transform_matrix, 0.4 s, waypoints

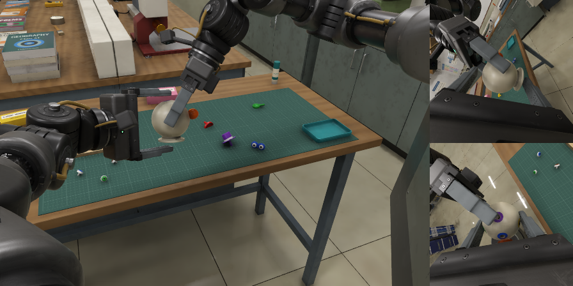R 522 -267 225, 28 55 -79, 44 -80 -40, 74. L 528 -248 224, -39 -88 -27, -19 36 -91, 98. Camera 227 229 552, 31 -77 -56, -92 -39 2
right matrix: 0.854 0.438 0.281 0.522 0.231 -0.803 0.550 -0.267 0.467 -0.404 -0.787 0.225; gripper: 0.074
left matrix: -0.904 -0.186 -0.386 0.528 0.303 0.361 -0.882 -0.248 0.303 -0.914 -0.270 0.224; gripper: 0.098

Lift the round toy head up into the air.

right matrix: 0.854 0.438 0.281 0.522 0.231 -0.803 0.550 -0.266 0.467 -0.404 -0.787 0.226; gripper: 0.064
left matrix: -0.904 -0.187 -0.385 0.523 0.301 0.360 -0.883 -0.259 0.303 -0.914 -0.269 0.221
